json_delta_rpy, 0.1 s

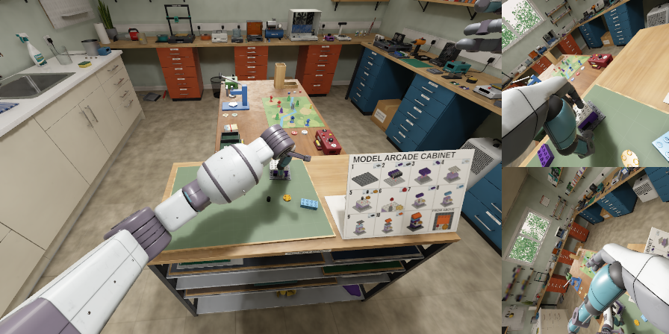R 519 -417 618, 72 69 -12, 61 -70 -38, 119, tips 21 -14 152, 30 130 154, 6 130 155. L 729 -187 95, 5 -1 -100, -91 40 -5, 35, tips 23 -20 141, 23 -96 142, 9 -54 93. Camera 141 -6 670, 72 -5 -69, -7 -100 0

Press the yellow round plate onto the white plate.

{"right": {"position": {"x": 0.1, "y": 0.3, "z": 0.0}}, "left": {"position": {"x": -17.1, "y": -0.5, "z": -6.6}, "rotation": {"roll": 0.0, "pitch": -0.3, "yaw": -5.7}, "grip": 0.24, "thumb": {"thumb_x": 0.8, "thumb_y": 1.9, "thumb_z": 0.1}, "index": {"index_x": 0.9, "index_y": -1.7, "index_z": -0.2}}}
